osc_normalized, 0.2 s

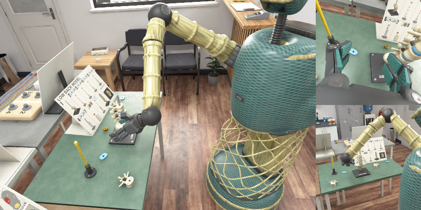R 835 -98 168, 60 -54 -59, -67 -74 1, 85. Base. Camera 885 670 860, -26 -76 -60, -92 38 -8

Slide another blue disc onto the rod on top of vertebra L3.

[0.226, 0.035, -0.175, -0.004, -0.011, 0.063, -0.52, 0.000, 0.000, 0.000]
